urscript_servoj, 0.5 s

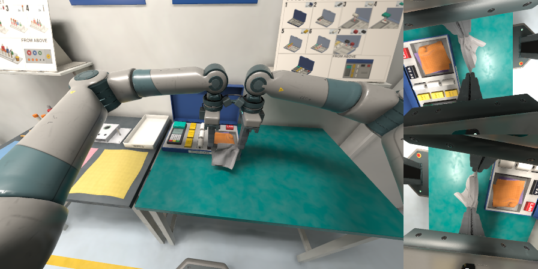R joints 97 31 -85 109 -82 96 169, 550 -109 160, 0 0 -100, 100 0 0, 2. L joints 98 19 -87 103 99 -94 -6, 550 14 160, 0 0 -100, -100 1 0, 2. Torso joints 598. Base. Head 6 40. Camera 140 8 552, 76 8 -65, 11 -99 0
servoj([1.6893, 0.5380, -1.4828, 1.9110, -1.4288, 1.6756, 2.9582]) # right
rq_move(251) # right
servoj([1.7122, 0.3253, -1.5158, 1.7944, 1.7204, -1.6377, -0.0985]) # left
rq_move(251) # left
set_torso([0.598])
set_base([0.000, 0.000, 0.0000])
set_head([0.1058, 0.6994])

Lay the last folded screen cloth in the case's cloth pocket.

servoj([1.6752, 0.5020, -1.4865, 1.7900, -1.4566, 1.6785, 2.7889]) # right
rq_move(255) # right
servoj([1.6979, 0.3164, -1.5205, 1.6829, 1.6981, -1.6459, -0.2014]) # left
rq_move(255) # left
set_head([0.1048, 0.6974])
